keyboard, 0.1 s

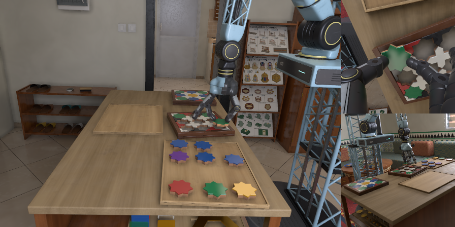R 227 388 1037, 0 100 0, -97 0 23, 35, tips 0 -31 175, 30 105 171, 0 27 177, -30 110 169. Base. Camera 466, 1 34 94, 100 -4 0

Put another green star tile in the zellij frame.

> f5 w5 x15 thumb 0 1 -1 middle 0 -2 -1 ring 0 -1 1
